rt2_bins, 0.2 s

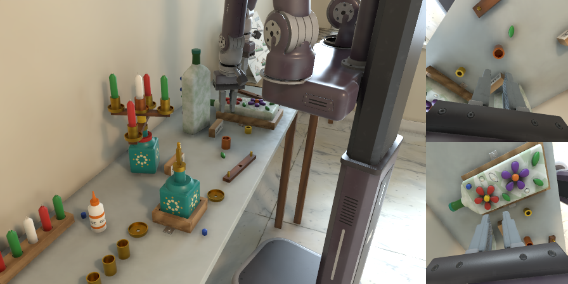R 403 -130 187, 1 0 -100, -100 -3 -1, 22. L 310 79 146, 5 -2 -100, 65 76 1, 24. Base. Camera -341 1036 659, 52 -70 -49, -80 -60 2

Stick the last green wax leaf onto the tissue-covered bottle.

0 118 151 126 129 127 145 195 119 171 133 130 126 113 189 128 128 128
